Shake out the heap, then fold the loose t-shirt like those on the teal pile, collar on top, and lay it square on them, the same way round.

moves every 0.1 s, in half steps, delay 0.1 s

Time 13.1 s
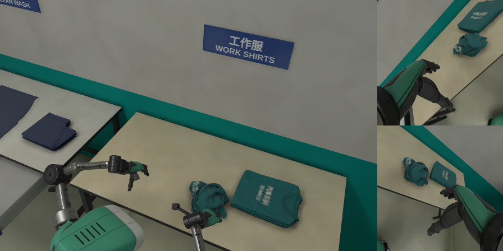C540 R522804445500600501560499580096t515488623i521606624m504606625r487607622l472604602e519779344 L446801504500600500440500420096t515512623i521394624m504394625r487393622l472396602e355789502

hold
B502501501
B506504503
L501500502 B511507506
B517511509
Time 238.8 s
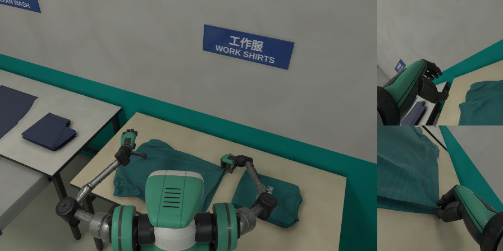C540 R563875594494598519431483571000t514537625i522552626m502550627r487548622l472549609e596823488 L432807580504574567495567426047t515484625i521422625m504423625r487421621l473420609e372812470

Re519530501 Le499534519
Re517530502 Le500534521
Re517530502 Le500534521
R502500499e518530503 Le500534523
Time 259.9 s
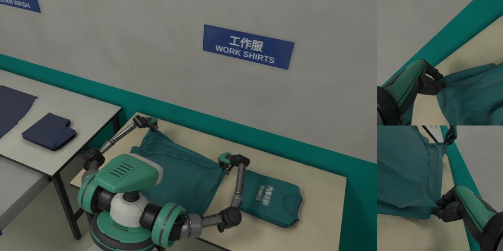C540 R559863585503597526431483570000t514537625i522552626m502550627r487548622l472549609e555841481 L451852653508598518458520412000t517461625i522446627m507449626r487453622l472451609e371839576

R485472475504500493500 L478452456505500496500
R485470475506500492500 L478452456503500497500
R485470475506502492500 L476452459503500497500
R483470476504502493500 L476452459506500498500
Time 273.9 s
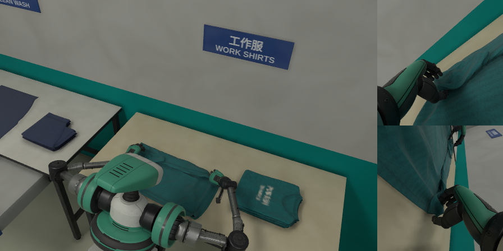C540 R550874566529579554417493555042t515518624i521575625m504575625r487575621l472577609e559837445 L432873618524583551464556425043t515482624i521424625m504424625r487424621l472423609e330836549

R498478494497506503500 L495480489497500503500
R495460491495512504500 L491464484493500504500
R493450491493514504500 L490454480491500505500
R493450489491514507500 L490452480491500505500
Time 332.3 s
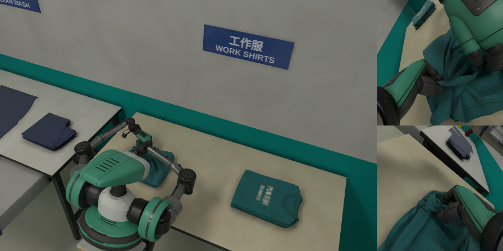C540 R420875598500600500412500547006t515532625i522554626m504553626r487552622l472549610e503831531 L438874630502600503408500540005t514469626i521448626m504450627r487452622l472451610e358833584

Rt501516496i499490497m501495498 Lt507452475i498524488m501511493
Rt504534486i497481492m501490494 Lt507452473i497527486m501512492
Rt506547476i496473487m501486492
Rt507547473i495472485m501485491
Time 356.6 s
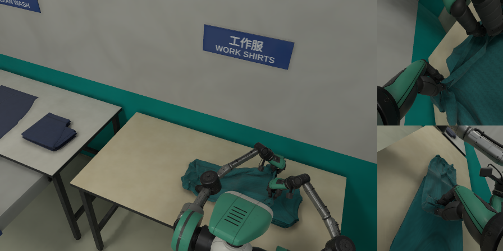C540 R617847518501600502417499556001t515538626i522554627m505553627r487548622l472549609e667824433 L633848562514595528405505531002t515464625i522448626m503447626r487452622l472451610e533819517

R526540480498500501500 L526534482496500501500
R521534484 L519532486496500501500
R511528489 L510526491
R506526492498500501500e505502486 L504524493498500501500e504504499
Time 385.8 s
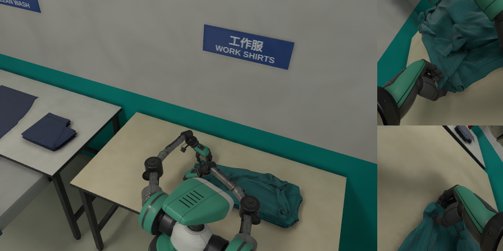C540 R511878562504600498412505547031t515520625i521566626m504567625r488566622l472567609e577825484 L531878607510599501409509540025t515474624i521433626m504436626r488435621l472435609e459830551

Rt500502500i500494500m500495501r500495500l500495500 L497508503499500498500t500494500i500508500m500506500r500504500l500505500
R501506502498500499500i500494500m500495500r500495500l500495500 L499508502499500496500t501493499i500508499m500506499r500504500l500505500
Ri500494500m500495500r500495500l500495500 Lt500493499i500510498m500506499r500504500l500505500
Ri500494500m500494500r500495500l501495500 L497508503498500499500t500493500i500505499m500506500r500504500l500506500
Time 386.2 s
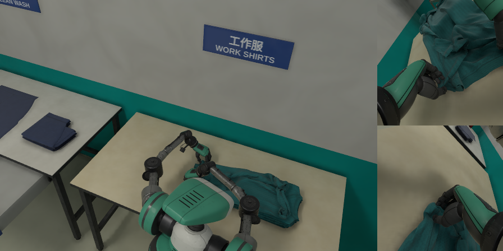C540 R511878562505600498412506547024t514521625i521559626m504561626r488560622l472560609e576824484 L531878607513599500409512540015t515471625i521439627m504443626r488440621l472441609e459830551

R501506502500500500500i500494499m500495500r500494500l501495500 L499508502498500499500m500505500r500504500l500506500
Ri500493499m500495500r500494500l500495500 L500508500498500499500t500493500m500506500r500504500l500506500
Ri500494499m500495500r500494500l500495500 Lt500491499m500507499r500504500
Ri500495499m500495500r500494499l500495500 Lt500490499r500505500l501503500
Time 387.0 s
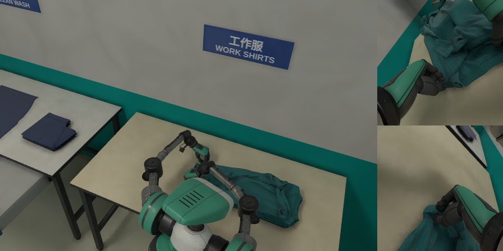C540 R511878562506600497412507546013t514520625i521547625m504549626r487548622l472549609e576824484 L531878607515599499409514540000t515462625i521445625m504450626r488451622l473451610e459831551

R501504502500500500500t505546481i497481490m501491494 L501508502500500500500
R501506502t506545478i496480489m501489494
Ri495480489
Rt506543478i496480488m500488494
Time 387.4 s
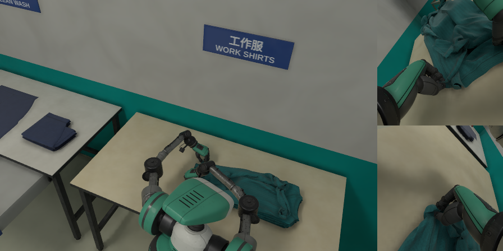C540 R511878562506600497412507546002t515530624i522545624m505548625r487547621l472549609e576824484 L531878607515599499409514540000t516460624i521446625m505450626r488453622l473451609e459831551

Rt506543478i497479488m499487493 Lm500515492
Rt506543478
hold
hold
R500494500 L500496500
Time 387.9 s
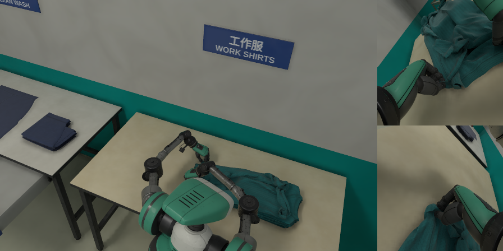C540 R511878562506600497412507546001t514531624i521547624m505548625r487547621l472549609e576824484 L531878607515599499409514540000t516460624i521446625m505450626r488453622l473451609e459831551

R502482499 L502484499
R502474499 L504476499
R503470497 L504468499
R509466493501500502500 L509464495502500501500
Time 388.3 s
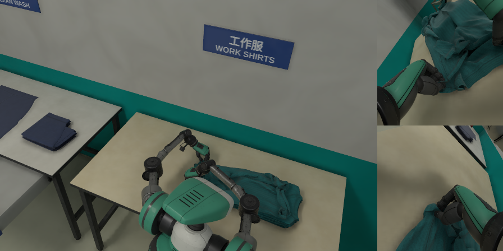C540 R511875562506600497412507546001t514532624i521547624m505548625r487547621l472549609e577823484 L531876607515599499409514540000t516459624i521446625m505451626r488453622l473451609e458830551

R512462492502500506500 L515462494507500504500
R516460489505500509500 L518460491508500506500
R516460489505500509500e534486487 L518460491508500508500
R516460489503500510500e530484488 L518460491508500506500
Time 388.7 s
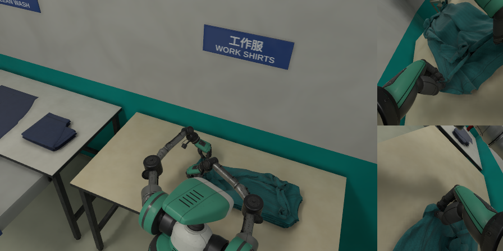C540 R514868560503600499411503546001t514532624i521547625m505548625r487547621l472549609e581821482 L534868606512599503409510540000t516459624i521446625m505451626r488453622l473451609e458827551

R514464490502500508500 L516464491508498506500
R509478495 L509478495
R504490499501500502500
R500498500
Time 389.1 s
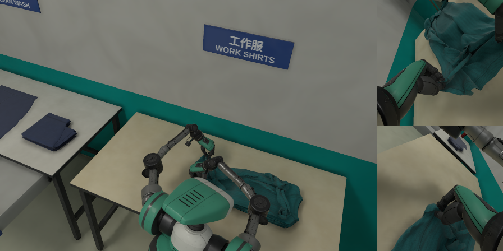C540 R516861559497600502412497546001t514532624i521547625m505548625r487547621l472549609e587818480 L537861605508599508408504540000t516459624i521446625m505451626r488453622l473451609e458823551

hold
hold
hold
hold
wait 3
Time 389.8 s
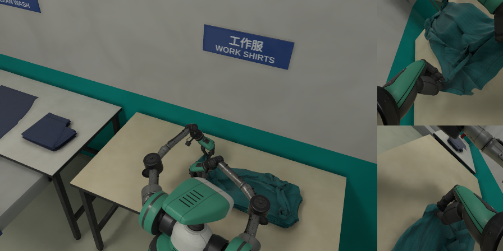C540 R516860559497600501412497547001t514532624i521547625m505549625r487547621l472549609e587818480 L537861605508599508408504540000t516459624i521446625m505451626r488453622l473451609e459823551

hold
hold
hold
hold
hold
hold
hold
hold
hold
hold
hold
hold
hold
hold
hold
hold
hold
hold
hold
L499498498
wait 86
R507478494501500502500 L509476502506500500500
R511456489504500505500 L519452503510500499500
R515444486504500507500i497477487 L525440501514502498500e510468499
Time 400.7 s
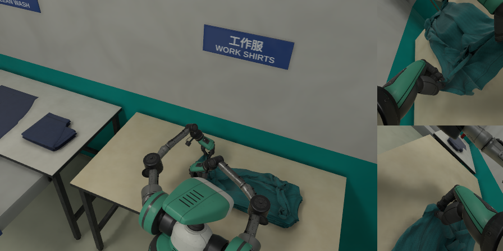C540 R517859558496600501412496547001t514532624i521547625m505549625r487547621l472549609e587818480 L537859605508599509408503540000t516459624i521445625m505451626r488453622l473451609e459822552

R516446483504500505500 L523442500515500500500
R515446486502500506500 L519442503513500501500
R513446486502500508500t506543478m501486493 L519444503512500499500
R515448486502500508500e519482486 L521444502514500498500
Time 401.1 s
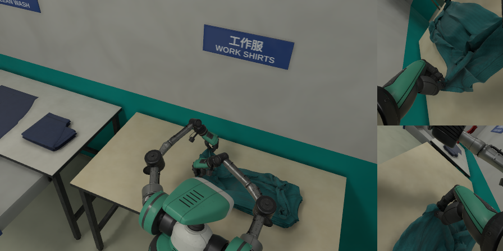C540 R520848555492600504412491546001t514532624i521547625m505549625r487547621l472549609e593815477 L542847606508598519408500540000t516459624i521445625m505451626r488453622l473451609e461816551

R515448486502500506500e517478485 L523444502514500498500
R519448485504500505500 L526444495512500499500
R523452485504498507500t507544477m503487492 L526448491511498501500
R527456486503500510500 L528450488511498501500
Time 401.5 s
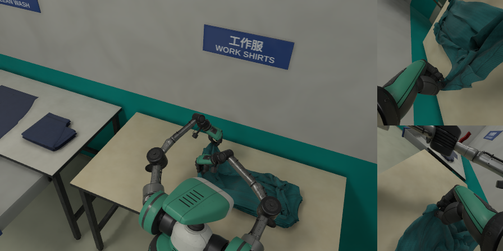C540 R523837553487599507413485546001t514532624i521547625m502548626r487547621l472549609e597811473 L547835606509596528408497540000t516459624i521445625m505451626r488453622l473451609e465811551

R527456486503500510500 L530450488511500501500
R525456485503500510500 L529450486511500501500
R524456483504500507500 L527448486511498501500
R525454485504500507500e519490480 L529448486510498499500
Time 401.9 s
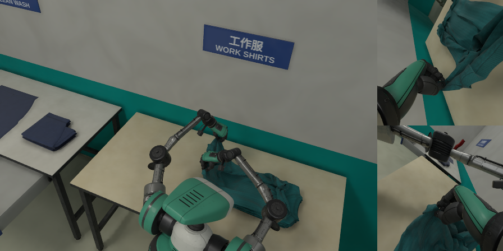C540 R528827550480598509414478545001t514532624i521548625m503548626r487547621l472549609e602811469 L553825604508593535408493539000t516458624i521445625m505451626r488453622l473451609e469806550

R525454485505500509500e519490480 L530450488510500499500
R525454485503500510500 L528450488511500501500
R525460487502500508500 L526454489509498502500t505460476
R516474491 L516470491506498500500
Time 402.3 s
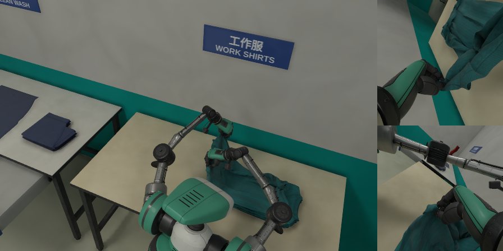C540 R533818547474596512415471545001t514533624i521548625m503548626r487547621l472549609e606810465 L559814602507591542408490538000t516458624i521445625m505451626r488453622l473451609e475801548

R505490496501500502500 L505488496
hold
hold
hold
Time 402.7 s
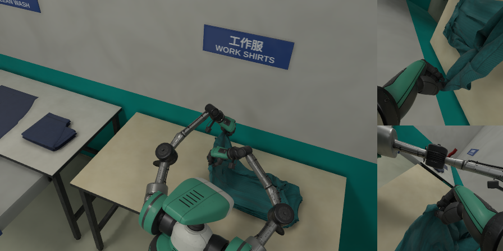C540 R535814546472595513416469545001t514533624i521548625m503549626r487547621l472549609e607810464 L561811601507590544408489537000t517458624i521445626m505451626r488453622l473451609e477799547

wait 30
Li498525488
hold
hold
hold
hold
hold
hold
hold
hold
hold
hold
hold
hold
hold
hold
B501494499
B503484499
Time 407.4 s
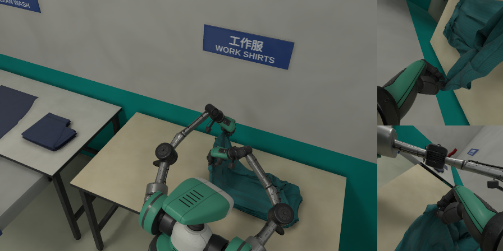C540 R535814546472595513416469545001t514533624i521548625m503549626r487547621l472549609e607810464 L561811601507590544408489537000t517457624i522444626m505452626r488453622l473451609e477799547

B505472500
B507461500
B509451500
B510444500
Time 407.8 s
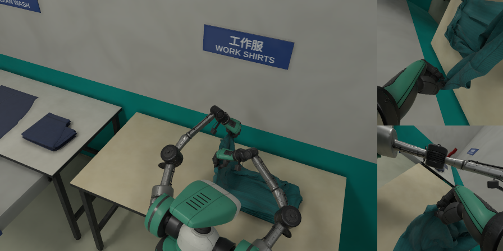C540 R545814541472595513416470545001t514533624i521548625m503549626r487547621l472549609e617810459 L571811596507590544408489537000t517457624i522444626m505452626r488453622l473451609e487799542

B511439500
B512435500
B512434501
B511435500
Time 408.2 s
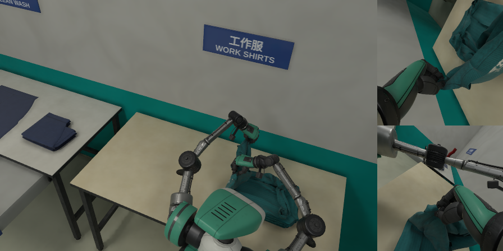C540 R568814530472595513416469545001t514533624i521548625m503549626r487547621l472549609e640810448 L595811585507590544408489537000t517457624i522444626m505452626r488453622l473451609e510799531

B511439500
B510445500
B509453500
B507462500
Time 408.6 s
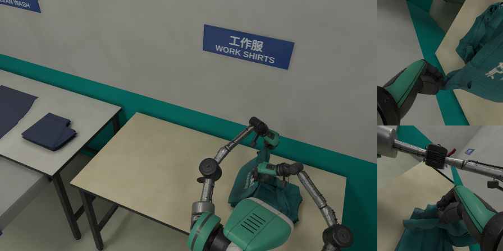C540 R593814518472595513416469545001t514533624i521548625m503549626r487547621l472549609e664810437 L619810573507589544408489537000t517457624i522444626m505452626r488453622l473451609e534799520

B505473500
B502486500
hold
hold
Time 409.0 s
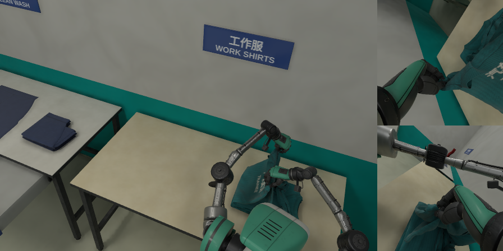C540 R604814513472595513416469545001t514533624i521548625m503549626r487547621l472549609e675810432 L630811568506589544408488537000t517457624i522444626m505452626r488453622l473451609e545799514

hold
hold
hold
hold
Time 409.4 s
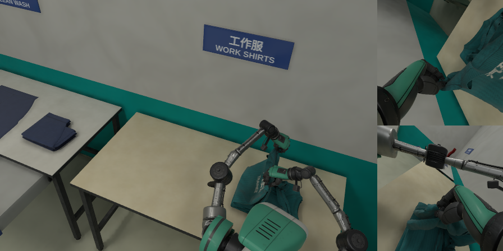C540 R603814513472595513416469545001t514533624i521548625m503549626r487547621l472549609e675810432 L629811569507590544408489537000t517457624i522444626m505452626r488453622l473451609e545799514

hold
hold
hold
hold
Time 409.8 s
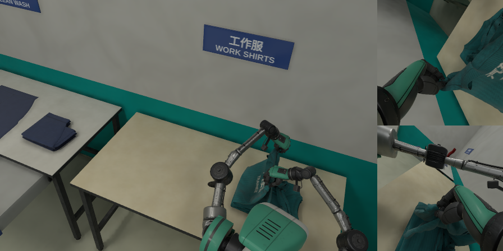C540 R603814513472595513416469545001t514533624i521548625m503549626r487547621l472549609e675810432 L629811569507590544408489537000t517457624i522444626m505452626r488453622l473451609e545799514

hold
hold
hold
hold
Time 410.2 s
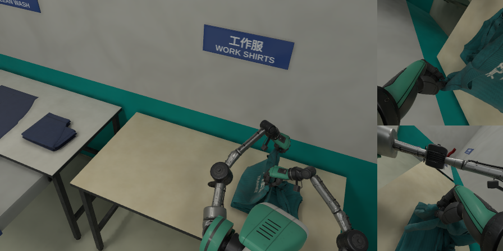C540 R603814513472595513416469545001t514533624i521548625m503549626r487547621l472549609e675810432 L629811568507590544408489537000t517457624i522444626m505452626r488453622l473451609e545799514

hold
hold
hold
hold
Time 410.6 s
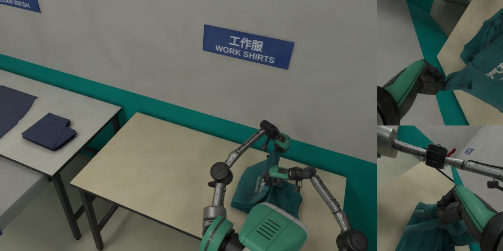C540 R603814513472595513416469545001t514533624i521548625m503549626r487547621l472549609e675810432 L629811569507590544408489537000t517457624i522444626m505452626r488453622l473451609e545799514

hold
hold
hold
hold
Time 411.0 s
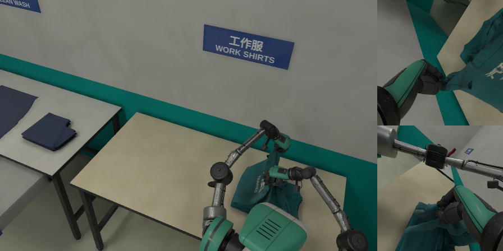C540 R603814513472595513416469545001t514533624i521548625m503549626r487547621l472549609e675810432 L629811569507590544408489537000t517457624i522444626m505452626r488453622l473451609e545799514

hold
hold
hold
R512510499501500504500 L513512494503500503500
R525522499504500507500 L526524491506500507500
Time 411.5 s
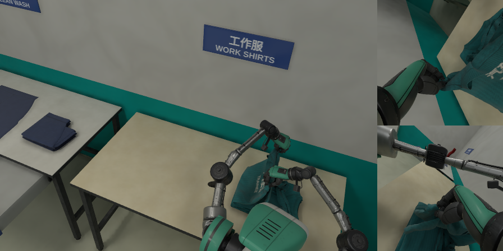C540 R603814513472595513416469545001t514533624i521548625m503549626r487547621l472549609e675810432 L629811569507590544408489537000t517457624i522444626m505452626r488453622l473451609e545799514

R533530499505500509500 L534532489507502511500
R532530497505500509500 L535530490507502511500
R531528498505500509500 L532530489507500509500
R529526498504500507500 L530530490508500508500
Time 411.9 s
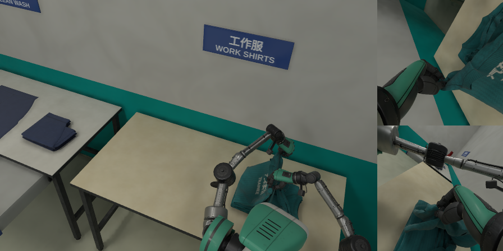C540 R609820513467593516418463544001t514533624i521548625m503549626r487547621l472549609e679817428 L635817567502588548409481537000t517457624i522444626m505452626r488453622l473451609e549800514

R531528500502500508500 L530530490508502508500
R531528498503500510500 L533530491508502508500
R531528500505500509500 L533530491507500509500
R529528498505500509500e513526480 L532530489507500511500
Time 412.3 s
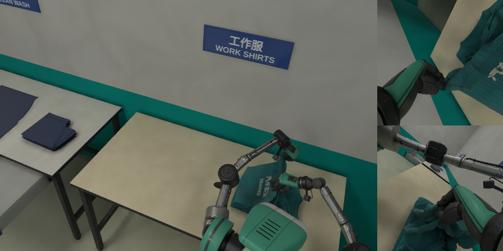C540 R615826513461590518421457543001t514533624i521548625m503549626r487547621l472549609e682824424 L642823565497585553411474536000t517457624i522444626m505452626r488453622l473451609e554801513

R528530495505500509500 L528532488507500511500
R524532489505500509500 L527534484505500511500
R522532488505500509500 L525536485503500512500
R522532488505500509500 L525536485503500512500
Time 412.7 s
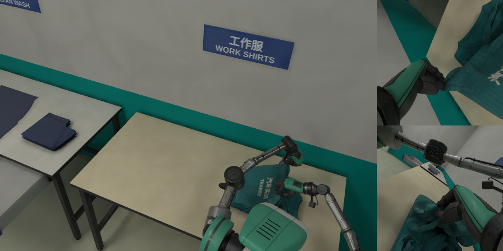C540 R621832512455587522424450541001t514533624i521549625m503549626r487547621l472549609e685831420 L648830563490582556413466535000t517456623i522444626m505452626r488453622l473451609e561803511

R522532488505498509500 L525538485503500512500
R522532488505498509500 L525538485503498512500
R522532488503500510500 L525536485503498512500
R521532486503500510500 L525536485503500512500
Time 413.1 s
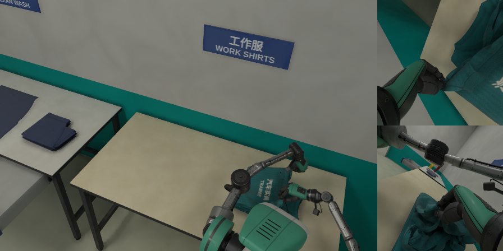C540 R625839510449583525427444539001t514534624i521549625m503549626r487547621l472549609e687838414 L653838560483580558416457534000t518456623i522444626m505452626r488453622l473451609e569805508

R518532483505500511500 L522536483505500511500
R515530479505500511500 L520536482505498511500e532506479
R513530478505500511500 L516532483503498512500
R511526478505500509500e504522468 L514530482503500510500
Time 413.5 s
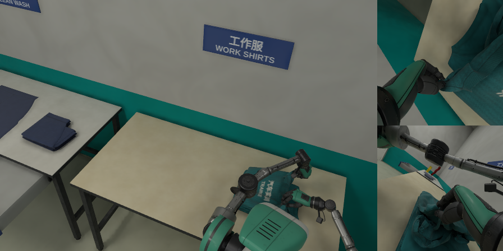C540 R629846506443578527432437537000t514534624i521549625m503549627r487547621l472549609e687845408 L657847556475576560420449531000t518456623i522444626m505452626r488453622l473451609e577808503

R506518486502500506500 L509520487502500506500
hold
hold
R498498499
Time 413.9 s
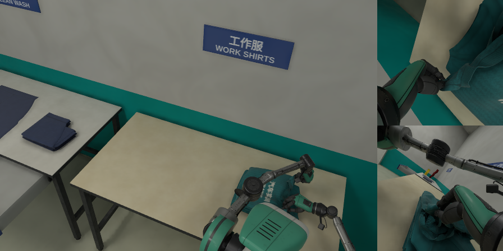C540 R630850504440574529435433536000t514534624i521549625m503549627r487547621l472549609e688849404 L659851554472574561422445531000t518456623i522444626m505452626r488453622l473451609e581809500

L500500500
hold
hold
hold
